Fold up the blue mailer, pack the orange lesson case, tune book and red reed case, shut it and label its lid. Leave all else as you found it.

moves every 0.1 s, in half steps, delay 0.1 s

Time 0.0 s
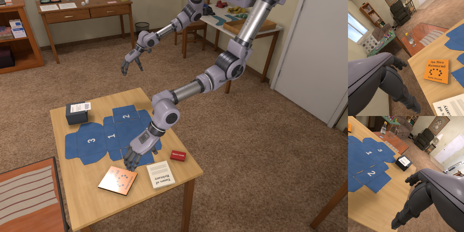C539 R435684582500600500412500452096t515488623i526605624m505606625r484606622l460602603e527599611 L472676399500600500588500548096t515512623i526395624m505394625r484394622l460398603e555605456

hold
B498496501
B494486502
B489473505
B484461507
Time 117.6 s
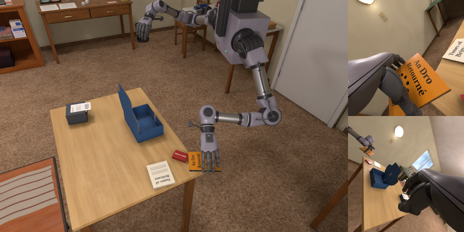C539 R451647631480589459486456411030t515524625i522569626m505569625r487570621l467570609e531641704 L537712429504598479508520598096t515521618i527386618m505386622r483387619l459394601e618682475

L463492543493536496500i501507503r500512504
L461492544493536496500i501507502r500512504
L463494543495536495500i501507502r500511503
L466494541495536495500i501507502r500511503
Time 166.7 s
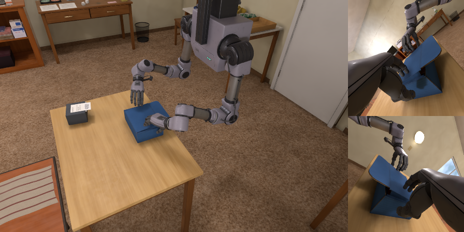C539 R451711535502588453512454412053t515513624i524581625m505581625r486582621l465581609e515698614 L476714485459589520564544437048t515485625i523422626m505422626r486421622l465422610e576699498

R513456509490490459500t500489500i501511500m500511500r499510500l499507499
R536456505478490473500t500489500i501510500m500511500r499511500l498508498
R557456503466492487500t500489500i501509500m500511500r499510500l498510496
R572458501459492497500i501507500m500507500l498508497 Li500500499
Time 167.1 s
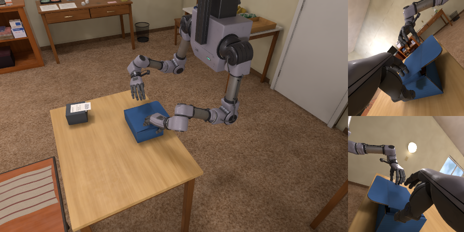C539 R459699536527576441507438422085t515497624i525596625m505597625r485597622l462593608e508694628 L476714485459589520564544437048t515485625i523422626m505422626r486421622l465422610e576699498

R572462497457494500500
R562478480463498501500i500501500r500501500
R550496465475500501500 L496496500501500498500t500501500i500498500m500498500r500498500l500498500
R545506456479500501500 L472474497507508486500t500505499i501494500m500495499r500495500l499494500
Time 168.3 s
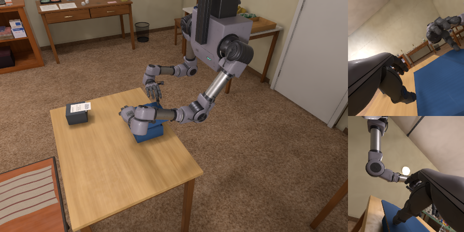C539 R479700527527552419508415448091t515494625i525600625m505600625r484600622l461598605e528697622 L439705493478580555538559429060t515491625i524416625m505416625r486415622l464416610e527683485

R504520502t501498499 L449580550
R504520502 L480584544
R502520501t500497499 L498568526
R497520496 L508542511
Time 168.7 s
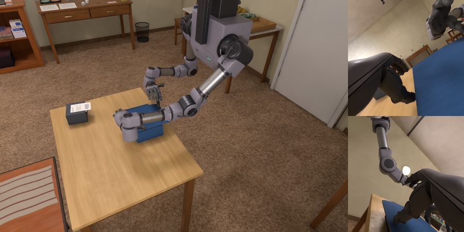C539 R480704527527552419508415448089t515496625i525600625m505600625r484600622l461598605e529697621 L433720502476578557535562430060t515491625i524416625m505416625r486415622l464416610e521679487

R497522496t500494499 L512522506
R499516497
Rt499492498
L504502502
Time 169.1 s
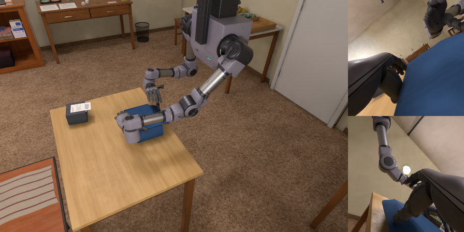C539 R479706527527553420508415447088t516497625i525600625m505600625r484600622l461598605e529697621 L434723503476579557535562430060t515491625i524415625m505416625r486415622l464416610e522680488

Rt499491498
R501506498t499491498 Li500501501
R502514501t499490497 Li500502501
R501522503500498500500t499490497
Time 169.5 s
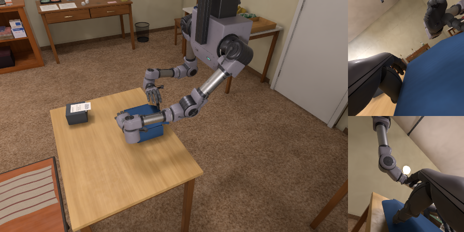C539 R479707527527553419508415448089t516496625i525600625m505600625r484600622l461598605e529697620 L434723503476579557536562430060t515491625i524415626m505416625r486415622l464416610e522680489

R501524503t499489497 Li500502500
R500520500t498489497
R498520499t497490497
R498520499
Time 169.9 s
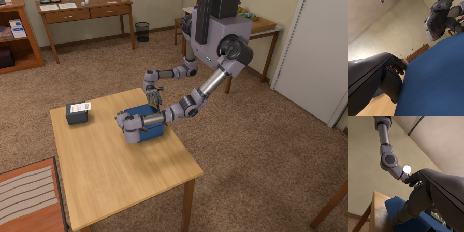C539 R479711527528553420509415447093t517492624i525600625m505600625r484600622l461598605e528697620 L434723503476579557536562430060t515491625i524415626m505416625r486415622l464416610e522680489

R500520500
R502518501t496494498 Li500502499
R500518500t496495498
R498516499t496499499
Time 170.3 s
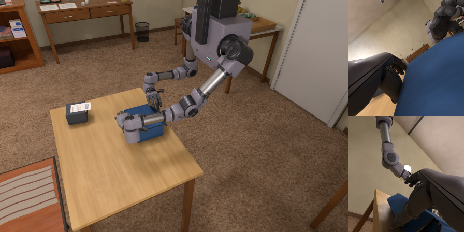C539 R479715527528553420508415447096t516487623i525600625m505600625r484600622l461598605e528697619 L434723503476579557536562430060t515491625i524416625m505416625r486415622l464416610e522680489

R493506496t496501500
R489498494t496502500
R488490494t496503500
R484480492t495504501
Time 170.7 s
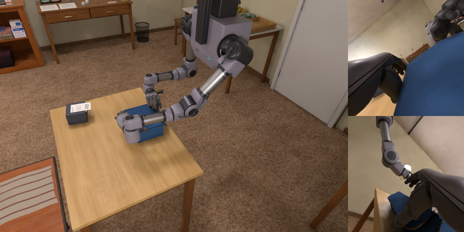C539 R478716526528553420508416447096t517487623i525600625m505600625r484600622l461598605e527698618 L434723503476579557536562430060t515491625i524416625m505416625r486415622l464416610e522680489

R482474491t495505501 Li500501501
R484470492t494506502
R484464492497504501500t494507502
R482460491499508497500t495507502
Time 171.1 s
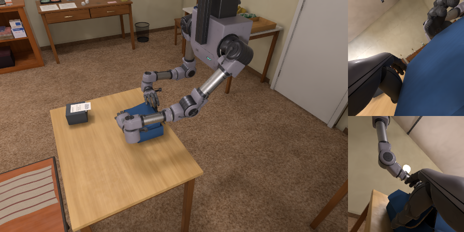C539 R475710525527553419507415447095t515490624i525600625m505600625r484600622l461598605e525698618 L434723503476579557536562430060t515491625i524416626m505416625r486415622l464416610e522680489

R484460492500514496500t496507501 L504504502
R484464492503518495500
R481470488505520494500
R476478485506520492500t497503500 Li500500499
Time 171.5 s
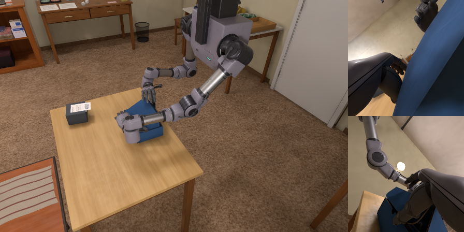C539 R471703523520554418496417444090t514495625i525600625m505600625r484600622l461598605e528698618 L434723503476578557536562430060t515491625i524416626m505416625r486415622l464416610e522680488

R472488485506522492500t498502500
R471496487506522492500
R474500489504518493500t498501500 Li500500501
R480502492502514492500t498500500 Li500500501
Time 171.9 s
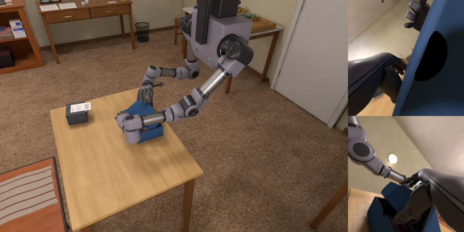C539 R465701521511557418482421442090t514495624i525600625m505600625r484600622l461598605e532698613 L434723503476579557536562430060t515491625i524416625m505416625r486415622l464416610e522680489

Rt499500500
R498500499
hold
hold
R500502500503500499500t500502500i500499500r500497500l501498501
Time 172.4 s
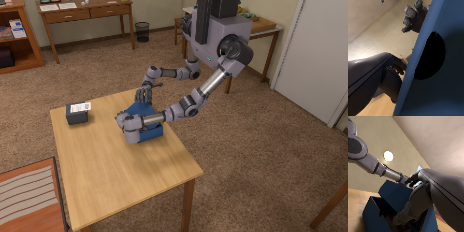C539 R464702520510557418478421442091t514494624i525600625m505600625r484600622l461598605e533698612 L434723503476579557536562430060t515491625i524416626m505416625r486415622l464416610e522680488

R502506501505500498500t501508501i500496501m500498500r501494500l501495502
R502506501508500497500t501519502i499490502m500495500l501496502
R502506501508500497500t500522502i499489502m500494501
R502506501507498499500t500529500i499486501m500492500 Lt501500500
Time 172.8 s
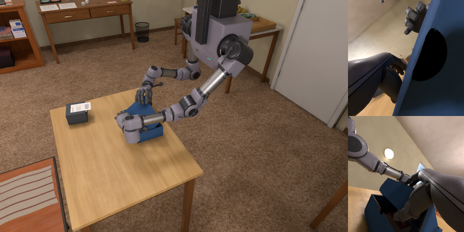C539 R464703521511561421477424439076t516504626i525593627m505597625r485594622l462594607e533698611 L434723503476579557536562430060t515491625i524416626m505416625r486415622l464416610e522680488

R502506501507498499500t500530497i499484500m500493500
R502506501508500497500t500526498i499482501m500495500 L502502501
R502508501508500497500t500523495i498475499m500493500r500497500l501498501
R501508503508500497500t501527490i498472496m500485498r501494500l501495502 Lt500500499i500500499
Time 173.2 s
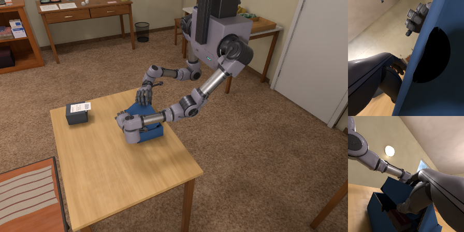C539 R465704521512564425475428435044t518527625i524585627m505588626r485593622l462593608e534698609 L434723503476579557536562430060t515491625i524416626m505416625r486415622l464416610e522680489

R499506502508500497500t500521490i498479496m500483497r501493500
R501506503508498497500t499509496i499487497m500491499r500495500
R501508503510498498500t498492502i500494499m500498501r501491500l502492501 Li500501500
R500508504510500498500t497479503i500503500m500505501l501494500 Lt500500501
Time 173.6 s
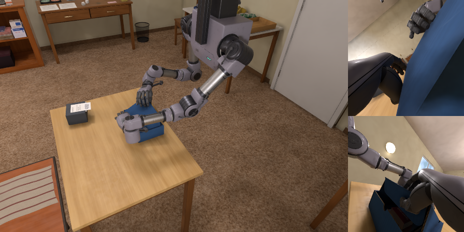C539 R465705521514568428474432431025t518535621i523576625m505575624r486586622l463588609e535699608 L434723503476579557536562430060t515491624i524415625m505416625r486415622l464416610e522680489

R500506504508500497500t497484502i500499500m500501501r501490500l502492500
R500506504508500497500t496484501i500503500m500503500r500497500l500499499
R501506503508500497500t496492501i500499501m500498501r500497500l501496500 Li500502501
R501506503508500497500t498503500i500499500m500500501r500498500l500499500
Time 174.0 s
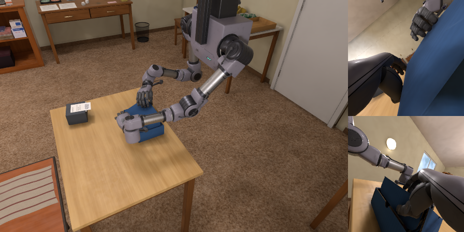C539 R465707523515572433473437427048t516514624i523578625m505577625r487577622l465579609e535699605 L434723503476579557536562430060t515491625i524415625m505416625r486415622l464416610e522680489

R501506503508500497500t499514499i500495500m500498500r500495500l501496500
R503506504508500497500t500526495i499489498m500495498l501494500
R503506504507500499500t500525495i499488498m500493498
R502502501i499488497m500492498r500497499
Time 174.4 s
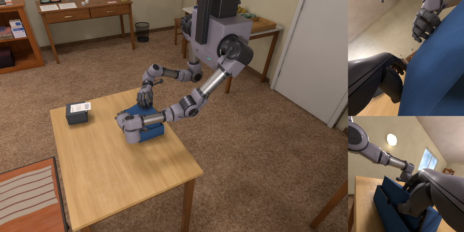C539 R466708523516575436471442424033t517527623i523574625m505576625r487574622l466573610e536699603 L434723503476579557536562430060t515491625i524416626m505416625r486415622l464416610e522680489

R501500498t500509498i499493499m500495499l500498500
R501498498t500501500i500499500m500499500r500499500l500501500
R501496498t500498500i500501500l500501500
R505496498i500501500m500501500r500501501
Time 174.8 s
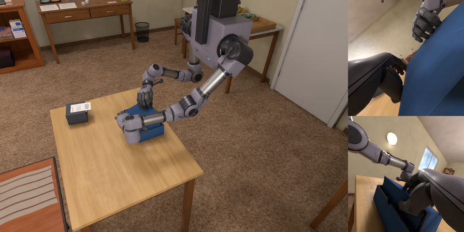C539 R466708523516576437471442423033t517526624i523573625m505575625r487573622l467573610e536699602 L434723503476579557536562430060t515491625i524416626m505416625r486415622l464416610e522680489

R507498499 Li500502499
R511500501r500501500
R514504503500498500500t499500500i500502500m500502500r500502500l499502500
R517508502499492497500t499496500i501506500m500506500r500505500l499506500 Li500501500
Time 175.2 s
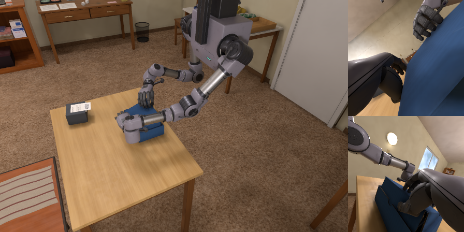C539 R468707523517576437472442423036t517524624i523575625m505577625r487575622l466574610e538698602 L434723503476579557536562430059t515491625i524417625m505416625r486415622l464416610e522680489

R519512503498488495500t499496500i500503500m500502500r500502500l499503500
R514512503498492495500t500495500i500505500m500504500r500505500l499504500 Li500499501
R512514502t500496500i500501500m500501500r500502500l500501500
R512516499t500493500i500503500m500505500r500505499l499505500 Li500499500
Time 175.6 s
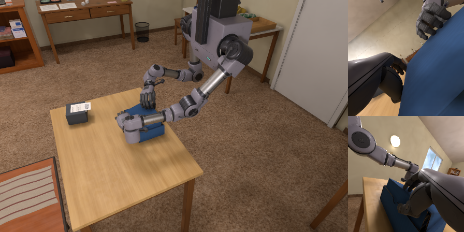C539 R471710524522575437474442422047t516519624i524580625m505582625r486581622l465579610e538698604 L434723503476579557535562430060t515491625i524416626m505416625r486415622l464416610e522680489

R508514497t499490500i501505500m500508500r499507499
Rt499488500i501509500m500512500r499511499l498509499
Rt499488500i501510500m500513500r499512499l498510499
Rm500506500r499508500
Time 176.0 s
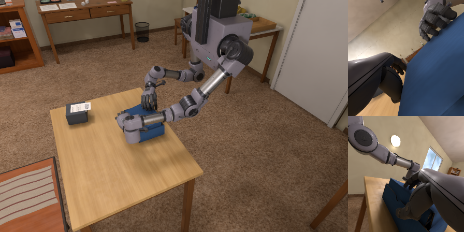C539 R472712524522575437474442422070t515506624i524589625m505594625r485593621l463588609e539698604 L434723503476579557535562430060t515491625i524416625m505416625r486415622l464416610e522680489

Rm500500501r500501501
R500502500t500498500m500496500r500497501
R504514502502496505500
R509528505502492510500m500498500
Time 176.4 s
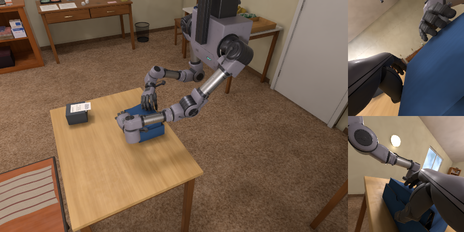C539 R472713524522575438476442422076t515502624i525592625m505594625r485593622l463591608e539698604 L434723503476579557535562430060t515491625i524416625m505416625r486415622l464416610e522680489

R509534505502494514500
R506534501502498517500
R505530498502500513500m500498500r500498500
R501522498m500498500
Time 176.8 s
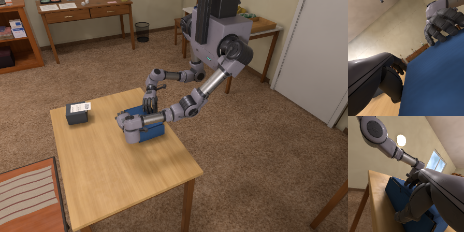C539 R473720524515578439484441421076t515502624i525592625m505594625r485594621l463591608e541698604 L434723503476579557535562430060t515491625i524416625m505416625r486415622l464416610e522680489

R500512500m500498500
Rm500498500r500498501
Rr500497501
Rm500497500r500496501
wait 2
R502486501m500497500r500496500 L493486496
